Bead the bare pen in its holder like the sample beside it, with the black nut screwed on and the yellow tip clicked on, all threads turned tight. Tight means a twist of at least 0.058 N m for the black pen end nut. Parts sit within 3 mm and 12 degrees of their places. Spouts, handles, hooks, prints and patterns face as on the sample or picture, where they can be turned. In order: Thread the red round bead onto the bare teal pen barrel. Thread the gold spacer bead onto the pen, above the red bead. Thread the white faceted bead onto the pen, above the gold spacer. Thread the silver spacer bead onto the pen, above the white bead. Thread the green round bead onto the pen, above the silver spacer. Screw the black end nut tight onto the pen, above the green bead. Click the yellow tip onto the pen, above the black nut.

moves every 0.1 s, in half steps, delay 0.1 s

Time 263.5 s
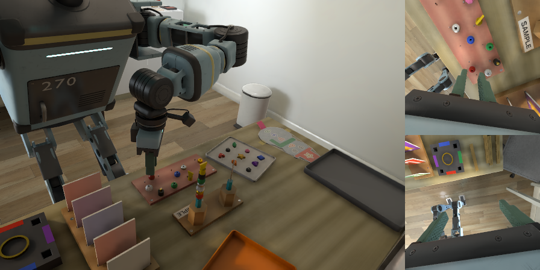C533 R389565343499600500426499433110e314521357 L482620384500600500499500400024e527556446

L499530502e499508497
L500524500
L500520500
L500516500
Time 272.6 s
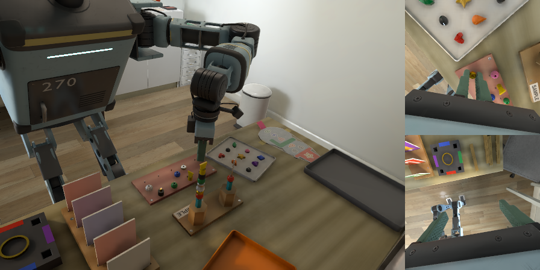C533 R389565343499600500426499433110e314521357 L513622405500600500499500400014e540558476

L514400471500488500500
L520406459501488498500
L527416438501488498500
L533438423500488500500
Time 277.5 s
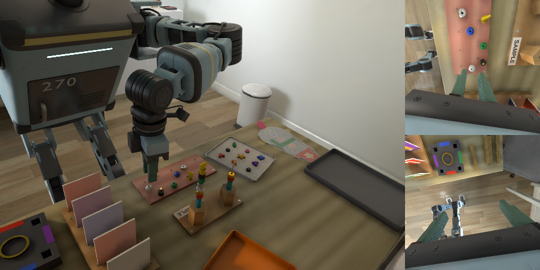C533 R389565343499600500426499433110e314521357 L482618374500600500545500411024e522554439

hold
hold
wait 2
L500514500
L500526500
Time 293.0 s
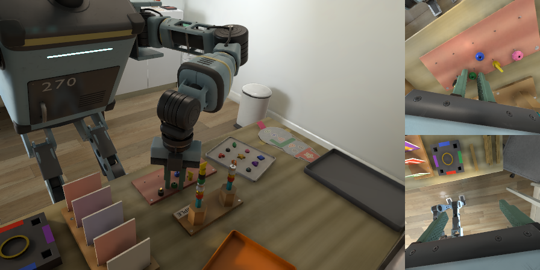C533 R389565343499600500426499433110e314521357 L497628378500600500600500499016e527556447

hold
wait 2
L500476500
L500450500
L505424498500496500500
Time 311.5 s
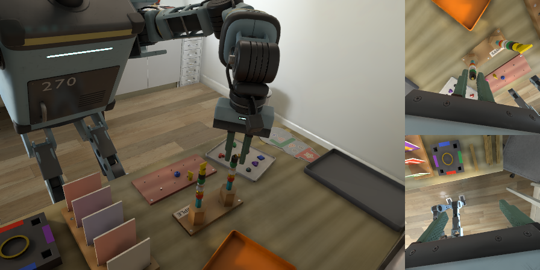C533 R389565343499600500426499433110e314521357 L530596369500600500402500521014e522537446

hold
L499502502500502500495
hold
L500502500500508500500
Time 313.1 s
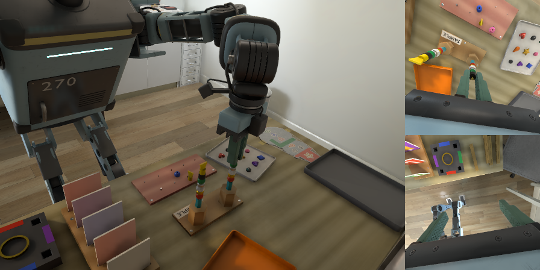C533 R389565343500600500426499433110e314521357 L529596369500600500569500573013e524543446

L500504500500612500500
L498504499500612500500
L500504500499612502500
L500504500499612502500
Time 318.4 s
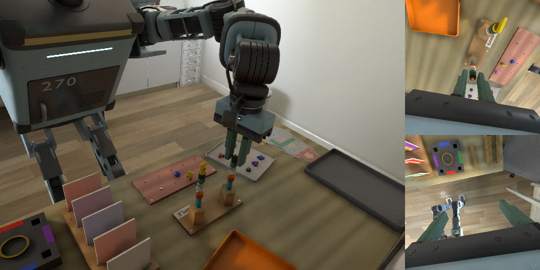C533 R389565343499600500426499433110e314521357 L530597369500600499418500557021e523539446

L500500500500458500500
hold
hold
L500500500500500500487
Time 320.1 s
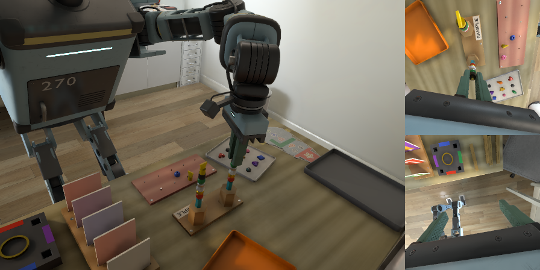C533 R389565343499600500426499433110e314521357 L530597369500600500482500598013e524541446

L500502500498610499500
L500502500498612499500
L500502500500612500500
L500502500500610500500
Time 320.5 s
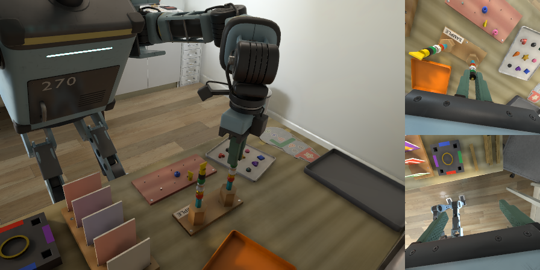C533 R389565343499600500426499433110e314521357 L529597369500600500561500579013e524543446

L500502500500612500500
L500502500498612499500
L500502500498612499500e502500501
L500502500499612502500
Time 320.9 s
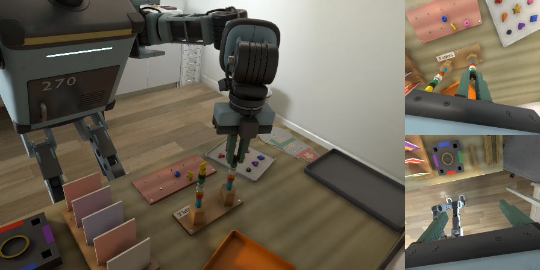C533 R389565343499600500426499433110e314521357 L529597369500600500600500508013e525545446

L500502500500610500500
L500502500500612500500
L500502500499612502500
L500502500499612502500
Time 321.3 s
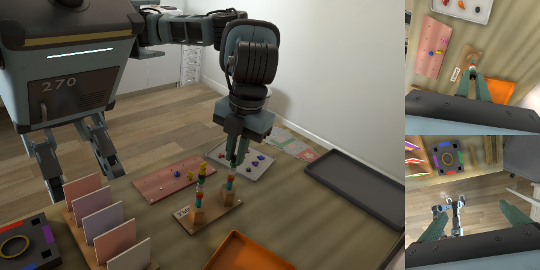C533 R389565343500600500426499433110e314521357 L529597369500600500573500431013e525546446

L500502500499612502500
L500502500500612500500
L500502500500610500500
L500502500499612502500e500500500
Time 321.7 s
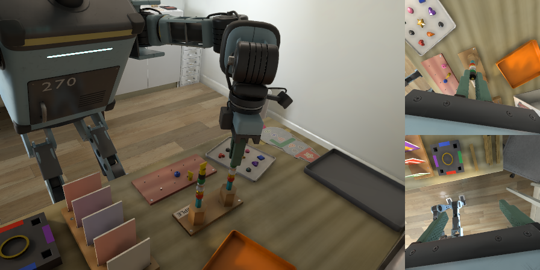C533 R389565343499600500426499433110e314521357 L529597369500600500498500400013e525548446

L500502500499612502500
L500502500500610500500
L500502500500612500500
L500502500499612502500
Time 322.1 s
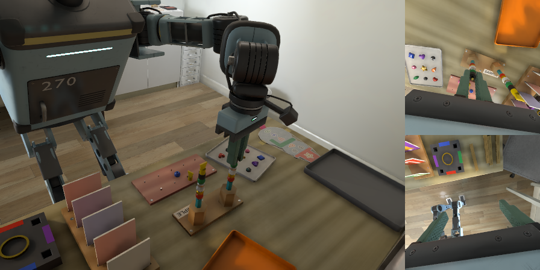C533 R389565343499600500426499433110e314521357 L529597369500600500425500434013e526548446

L500502500499588502500
L500502500500544500500
hold
hold
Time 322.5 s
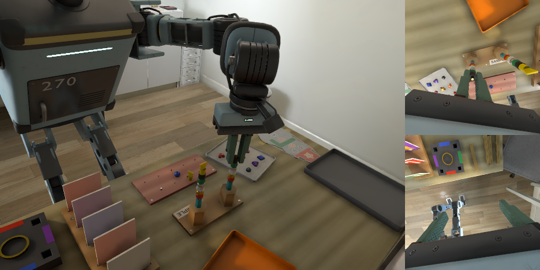C533 R389565343499600500426499433110e314521357 L529597369500600500402500479013e526550446

L500502500500500500510
L500502500500500500508
hold
L500498500
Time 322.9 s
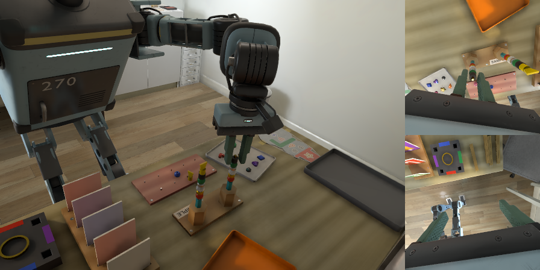C533 R389565343499600500426499433110e314521357 L529597369500600500402500479021e526550446

L500498500500492500500
L500498500500458500500
L500498500500422500500
L500498500500406500500
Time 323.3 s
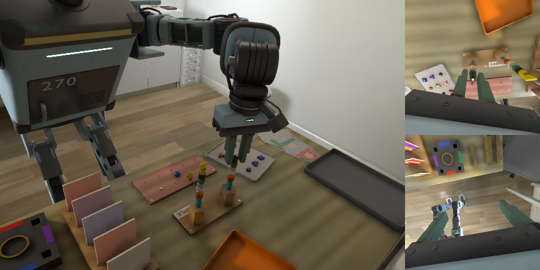C533 R389565343499600500426499433110e314521357 L529597369500600500409500459021e526550446

Re499500502 L500500500500402500500e499490502
L500500500500400500500
L500500500500400500500
L500500500500400500500
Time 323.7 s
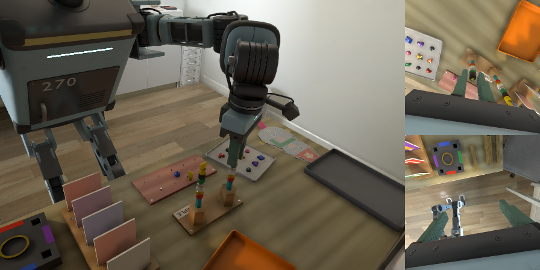C533 R389565343499600500426499433110e314521358 L530597369500600500460500408021e526548446

L500500500499402502500
L498500499499402502500
L500500500502408501500
L500500500502442501500
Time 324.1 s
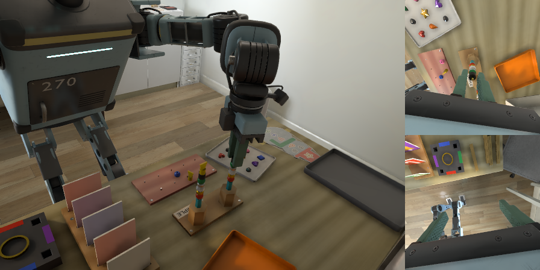C533 R389565343499600500426499433110e314520358 L529597369500600500532500405021e526548446

L500500500
hold
L500500500500500500487
hold
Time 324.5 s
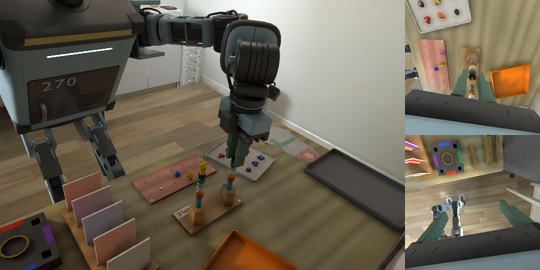C533 R389565343499600500426499433110e314520358 L529597369500600500548500412021e525547446

L500502500
hold
L500502500500500500494
hold
L500502500500506500500
L500502500500540500500
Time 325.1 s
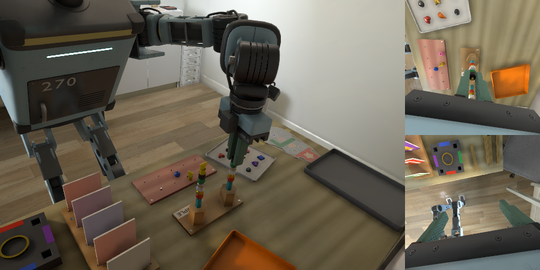C533 R389565343499600500426499433110e314520358 L529597369500600500548500412013e525547446

L500502500498576499500
L500504500498594499500e502500505
L500504500500598500500
L500504500500596500500
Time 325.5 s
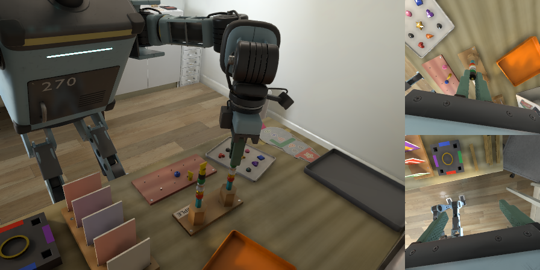C533 R389565343499600500426499433110e314521358 L529597369500600500495500400013e526548446

L501504498500598500500
L500504500500598500500
L500504500500592500500
L500504500500558500500
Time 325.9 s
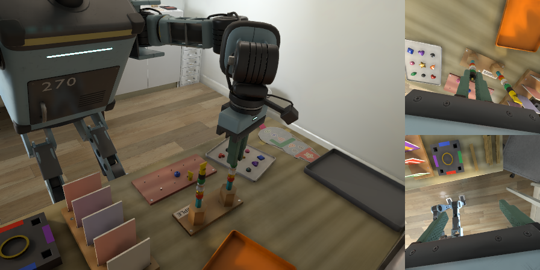C533 R389565343500600500426499433110e314521358 L529597369500600500431500428013e526549446

L500504500500524500500
hold
hold
L500504500499500502510
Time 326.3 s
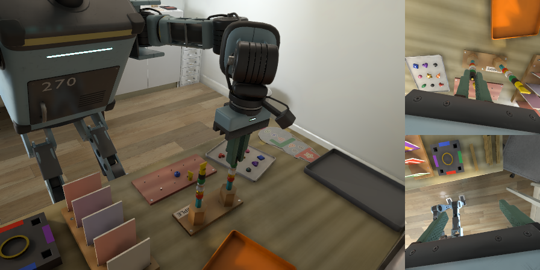C533 R389565343499600500426499433110e314521358 L529597369500600500419500441013e526549446

L500504500499500502508
hold
hold
L500494500
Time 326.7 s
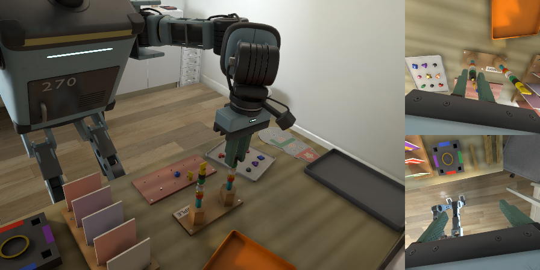C533 R389565343499600500426499433110e314521358 L529597369500600500419500441021e526549446

L497474501500498500500
L491456507500496500500
L465468526501488498500
L439496546501478498500e524484545
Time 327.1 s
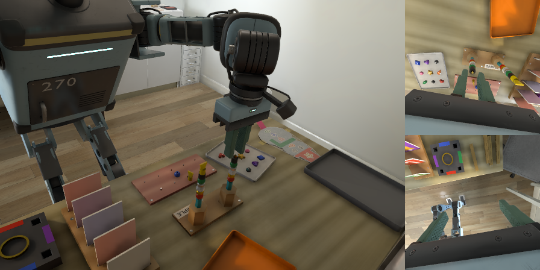C533 R389565342499600500426499433110e314521358 L528591370500600500421500439021e526547446

L429524554500474500500
L431542553499474502500
L442564545501474503500
L455576535502474501500
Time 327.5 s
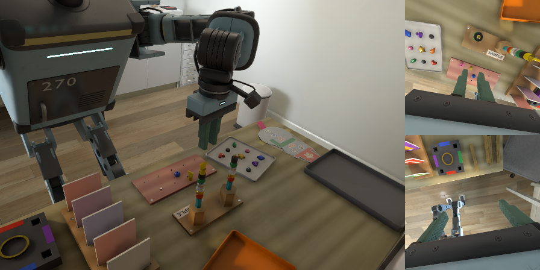C533 R389565343500600500426499433110e314521358 L513598382500600499434500425021e531546455

L468584523502476501500
L483580514500478500500
L491560507499486502500
L495536502
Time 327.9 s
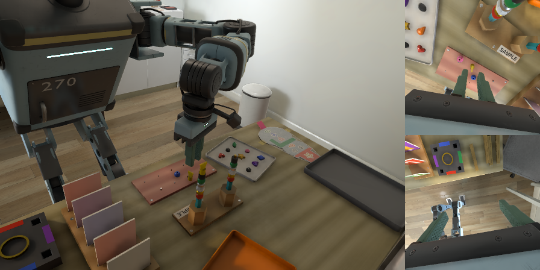C533 R389565343499600500426499433110e314521358 L507615386500600500447500415021e534554458

L497516501
L499504502500500500500
hold
hold
L501512498
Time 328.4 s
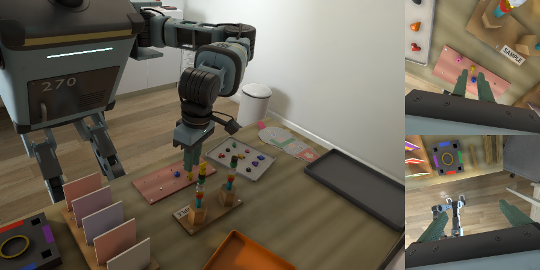C533 R389565343499600500426499433110e314520358 L507618386500600500448500414021e534557458

L501524498500502500500
L500530500
L500526500
L500520500
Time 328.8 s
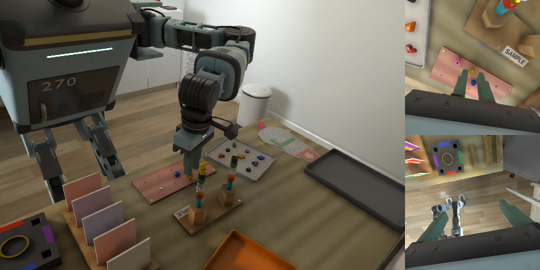C533 R389565343499600500426499433110e314520358 L507622386500600500448500415021e534559458

L500514500e499500497
L500508500
hold
hold
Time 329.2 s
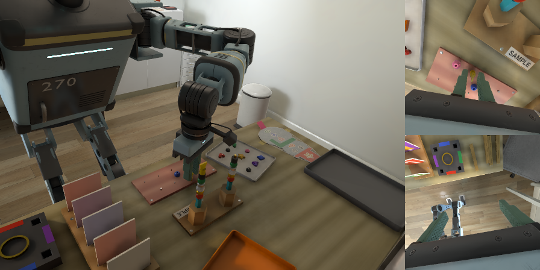C533 R389565343499600500426499433110e314521358 L507625386500600500448500415021e534560458

L500500500500500500479
hold
hold
hold
hold
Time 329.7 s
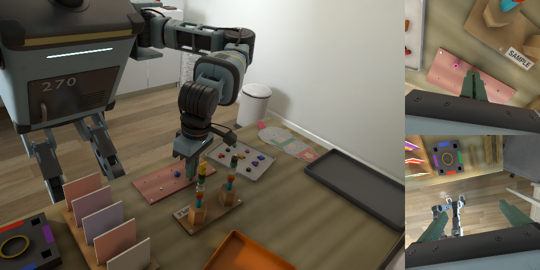C533 R389565343499600500426499433110e314521358 L507625386500600500448500415003e534560458

hold
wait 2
L500476500
L500452500500498500500
L501442498500486500500
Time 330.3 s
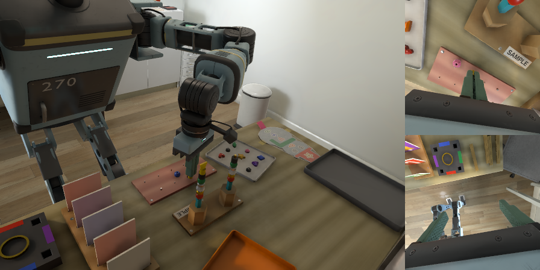C533 R389565342499600500426499433110e314521358 L507622386500600500448500415002e534559458

L503448499500474500500
L505448498500466500500
L506450496500464500500
L506452496502466501500
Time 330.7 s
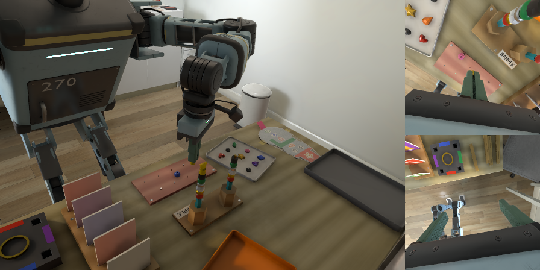C533 R389565343499600500426499433110e314521358 L508610386500600499466499406002e534553458

L505452493502466501500
L508452491500464500500
L513454490501466498500e492466499
L516456487501466498500e491468496
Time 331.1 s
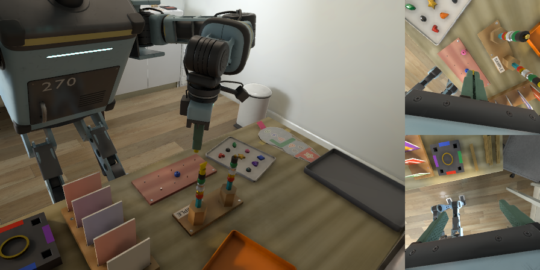C533 R389565343499600500426499433110e314521358 L509600384500600500492500400002e533548458

L520458485500466500500
L525462482500466500500
L528468480500464500500
L533472475500464500500
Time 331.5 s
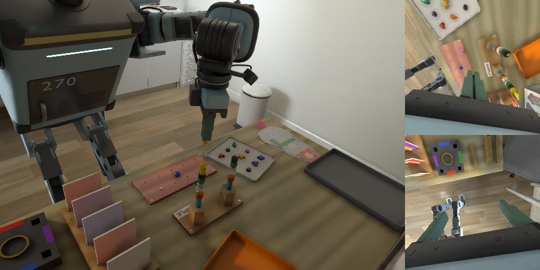C533 R389565343499600500426499433110e314520358 L514591381500600500518500402002e531543456

L535478474500466500500
L536484472500466500500
L539490471499466497500
L539494469499466497500
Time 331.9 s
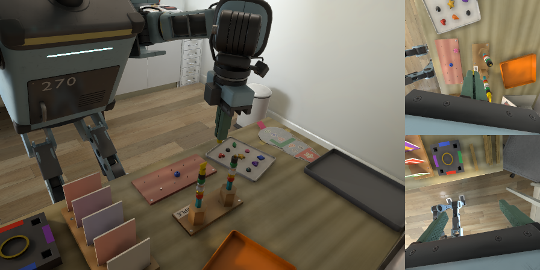C533 R389565343499600500426499433110e314520358 L522586375499600500543500410002e528541452

L539496471500468500500
L528500480500478500500
L516502487
L509500495
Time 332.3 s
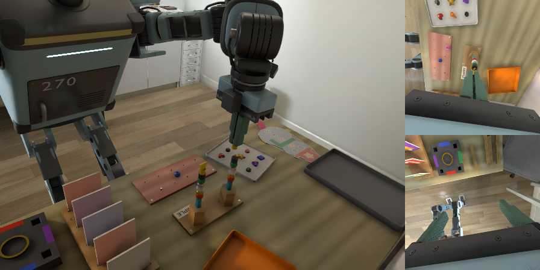C533 R389565342499600500426499433110e314520358 L529586370500600500560500420002e524541446

L503500497
hold
hold
L499506502
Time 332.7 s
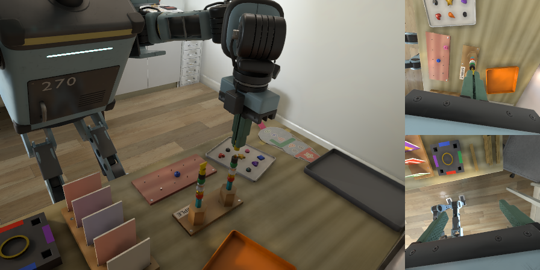C533 R389565343499600500426499433110e314520358 L529586369500600500560500420002e523541445

L499512502
L500516500
L499516497
L500516500
